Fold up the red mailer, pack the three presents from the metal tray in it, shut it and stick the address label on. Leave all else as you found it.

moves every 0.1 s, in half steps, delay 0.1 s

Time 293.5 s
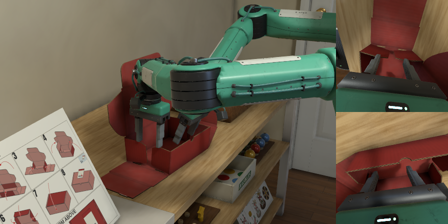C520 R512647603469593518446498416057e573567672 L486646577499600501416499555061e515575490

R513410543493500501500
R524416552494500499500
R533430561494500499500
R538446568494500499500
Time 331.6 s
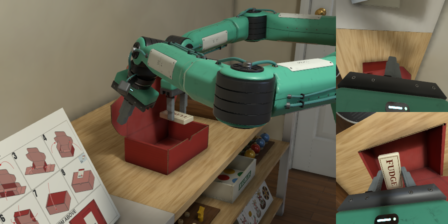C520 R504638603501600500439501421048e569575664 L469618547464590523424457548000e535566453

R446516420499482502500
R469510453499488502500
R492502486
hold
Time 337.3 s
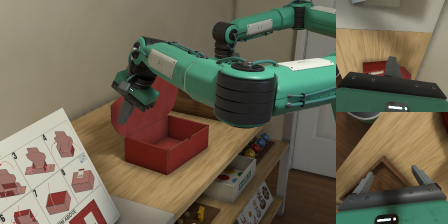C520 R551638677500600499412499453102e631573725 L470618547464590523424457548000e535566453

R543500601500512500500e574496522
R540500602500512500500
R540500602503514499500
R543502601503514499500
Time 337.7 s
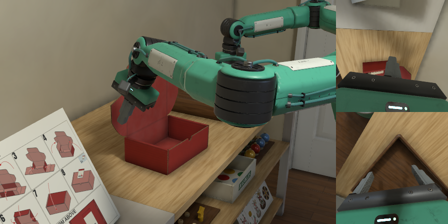C520 R560638699500600499408500462102e648573730 L470618547464590523424457548000e535566453

R541502600500512500500
R541502600500512500500
R541500600500512500500
R543500601500512500500e544496503
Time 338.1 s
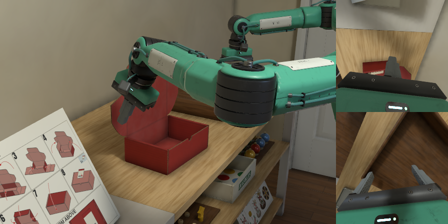C520 R569639722500600499404500470102e661574731 L470618547464590523424457548000e535566453

R541500600502512501500e537494500
R541500600502512501500
R541500600500512500500
R541500600501512498500
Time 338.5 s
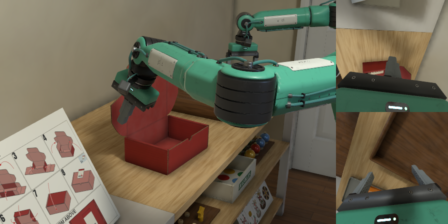C520 R577640744500600499402499479102e669574731 L470618547464590523424457548000e535566453

R539500599503512499500
R541502600502512501500
R542500598500512500500
R542500598500512500500
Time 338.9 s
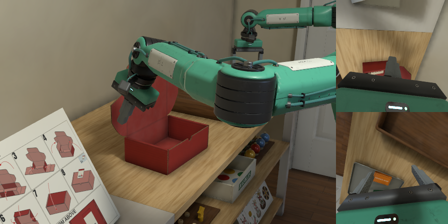C520 R586640767500600499401500488102e672574731 L470618547464590523424457548000e535566453

R539500599502512501500e483498502
R539500599503512499500e471494503
R539500599503512499500
R539502596502514501500
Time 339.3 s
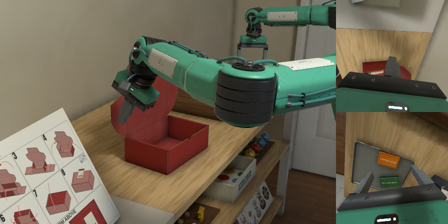C520 R595641789500600499400500498102e667574731 L470618547464590523424457548000e535566453

R537506591500512500500
R531526574500512500500
R519546549503512499500
R510534524
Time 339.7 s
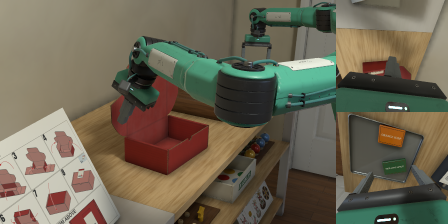C520 R601647806499600499400500507102e654578730 L470618547464590523424457548000e535566453

hold
hold
hold
hold
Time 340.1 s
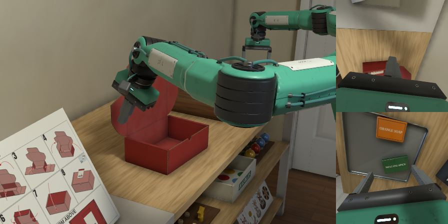C520 R602648807500600500400500508102e653579730 L470617547464590523424457548000e535566453

hold
R499498497
R498498495
R498498495
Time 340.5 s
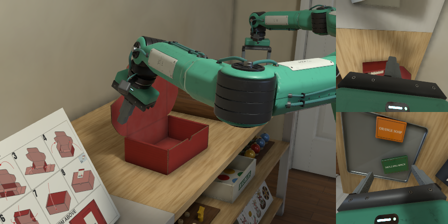C520 R601649807500600500400500508102e653579730 L470618547464590523424457548000e535566453

hold
hold
R496504503514500499503
R492514507529500497500
R492528507529500497500
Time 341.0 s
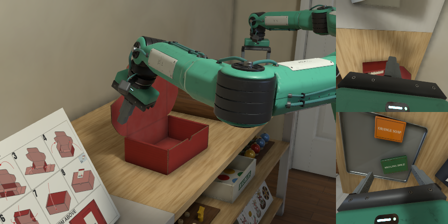C520 R600650808501600507400500508105e658579731 L470618547464590523424457548000e535566453

R493538505521500500500
R495542502512500500500
R498538499
R501528498
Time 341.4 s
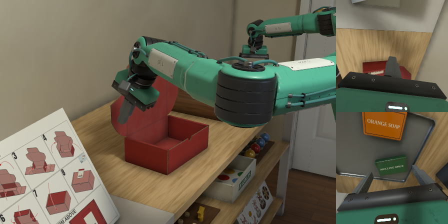C520 R599659809502598520400500508105e659581730 L470618547464590523424457548000e535566453

R502518496
R501506498
hold
hold
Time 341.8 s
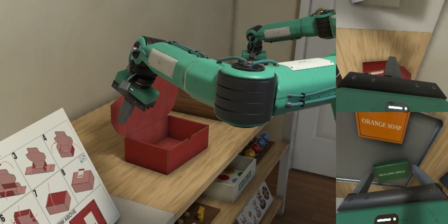C520 R599662809502598520400500508105e658583730 L470618547464590523424457548000e535566453

R502498496500500500482
hold
hold
hold
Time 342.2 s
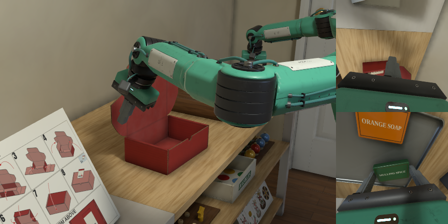C520 R599662809502598520400500508089e658583730 L470618547464590523424457548000e535566453

hold
R501496498502500501497
hold
R501496498500500500500
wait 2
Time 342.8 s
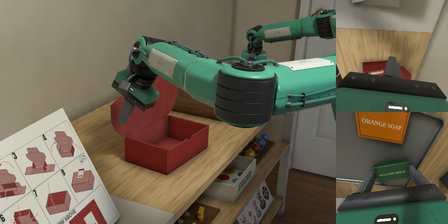C520 R599662809501598520400500508089e658583730 L470618547464590523424457548000e535566453

hold
hold
R504496497
hold
hold
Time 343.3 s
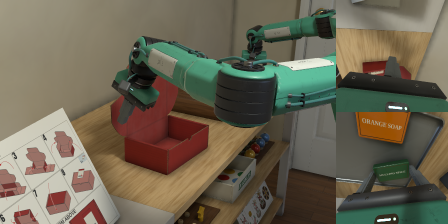C520 R599662809501598520400500508089e658583730 L470618547464590523424457548000e535566453

hold
R501470498
R502440496
R498420487500494500500
R490420472500488500500
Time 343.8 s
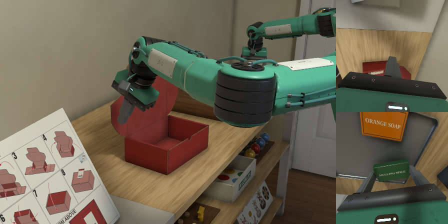C520 R599654808501598520400500507089e662578731 L470618547464590523424457548000e535566453

R478442445500486500500
R468468421500486500500
R460484406500486500500e528488499
R455490398500486500500e516488500
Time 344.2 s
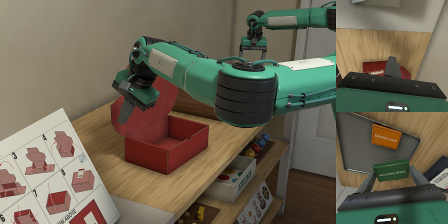C520 R593644795499598521400500496089e670574731 L470618547464590523424457548000e535566453

R456494396500484500500
R455494398500484500500
R456494396498486499500
R456494396498486499500
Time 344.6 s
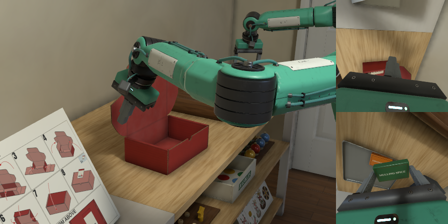C520 R583643773497598521401500485089e672574731 L470618547464590523424457548000e535566453

R457494399499486502500
R457494399499486502500e476496503
R456494396500484500500e466494504
R455492398500484500500e461496501
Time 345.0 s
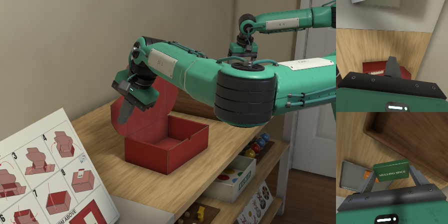C520 R574642750494598520403500474089e668573731 L470617547464590523424457548000e535566453

R455494398498486499500e456500501
R457492399498486499500e450500500
R458494397500484500500e445498497
R457492399499484502500e443496496
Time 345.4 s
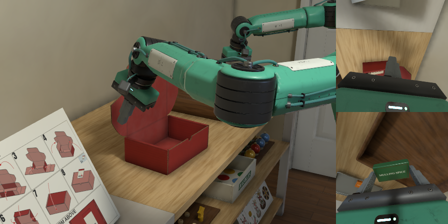C520 R564641727493598519407500463089e658572731 L470618547464590523424457548000e535566453

R457492399499486502500e433498493
R457494399500486500500e428500490
R458496397500486500500e427496488
R458494397500486500500
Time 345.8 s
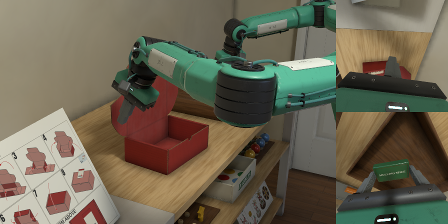C520 R554640705490598519412500453089e643572729 L470618547464590523424457548000e535567453

R457492399500484500500
R458492397499484502500
R458494397499486502500
R457494399498486499500
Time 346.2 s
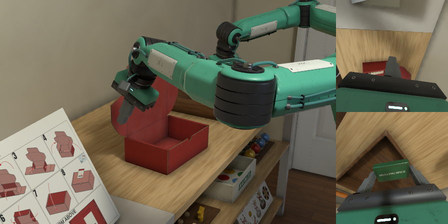C520 R545638682488598517418500443089e626572723 L470618547464590523424457548000e535567453

R457492399498486499500
R457492399500484500500
R458494397500484500500e418496451
R459494400499486502500e420496445
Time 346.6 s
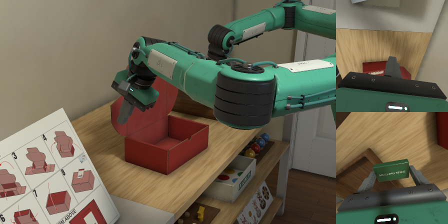C520 R534637660487598516425501434089e607571713 L469618547464590523424457548000e535566453

R459494400499486502500e423498440
R456496401500486500500
R452494401500486500500
R451496402499484502500
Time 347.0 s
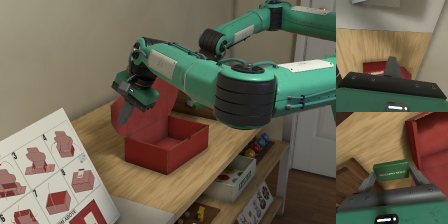C520 R524637638486598514432501427089e590571698 L469618546464590523424457548000e535567453

R450502407499484502500
R449504406499486502500
R446510407499486502500
R448514415499486502500
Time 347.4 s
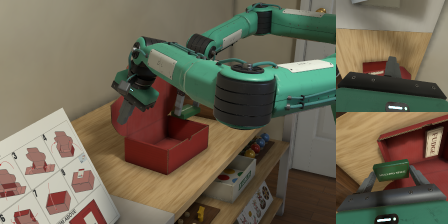C520 R513638616484598512441500419089e577573680 L470618547464590523424457548000e535567453

R470510450
R492502485499496502500
hold
hold
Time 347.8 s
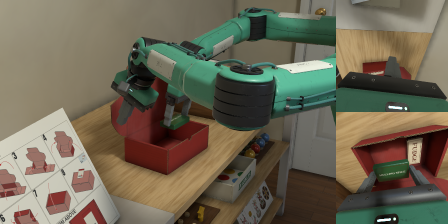C520 R507640607483598511446500416089e573574674 L469618546464590523424457548000e535567453

hold
hold
R504498502
R503500504
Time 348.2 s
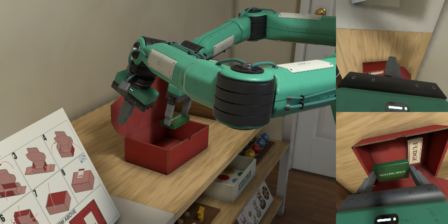C520 R507640607483598511446499416089e574574674 L469618546464590523424457548000e535567453

hold
R504498502
hold
hold
R502532501
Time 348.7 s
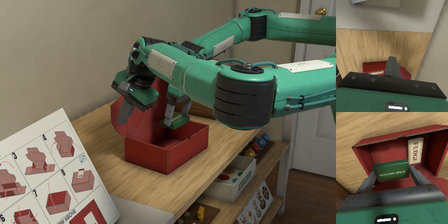C520 R507640607483598511446499416089e574574674 L469618546464590523424457548000e535567453

R502568501
R502580501
R502576501
R504558500
